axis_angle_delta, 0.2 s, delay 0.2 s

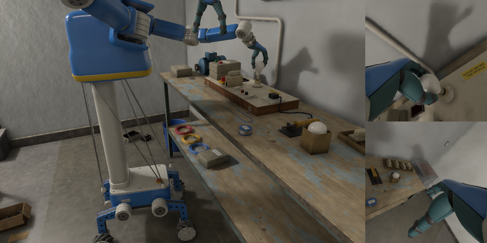R 320 -500 1223, 0 0 -100, 57 -82 0, 96, tips 15 -12 123, 21 106 124, 4 106 125. L 732 11 972, 0 0 -100, -95 -31 0, 52, tips 15 -14 124, 21 -81 125, 4 -81 125. Base. Camera 109 -1340 1298, 12 90 -41, 99 -15 -5

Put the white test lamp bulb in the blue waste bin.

right position: 0.0 0.0 0.0
left position: -3.8 2.3 7.1; rotation: -0.68 0.74 0.00 0.7; gripper: 3.7; thumb: 0.1 -2.1 -0.4; index: -0.1 1.5 -0.2; middle: 0.0 0.6 -0.1
base: 0.0 0.0 0.0
